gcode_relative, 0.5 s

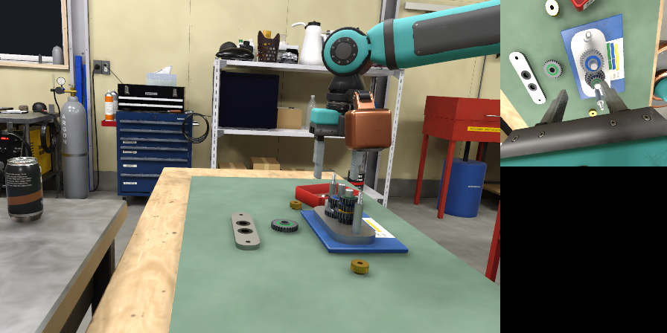R 471 -523 941, 0 0 -100, -94 34 -1, 62. Camera 951 54 1098, -44 -87 -21, -90 44 5

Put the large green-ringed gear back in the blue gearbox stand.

G91 G1 X49.8 Y-40.4 Z-68.0 A0.1 B0.1 C0.5 S65.7
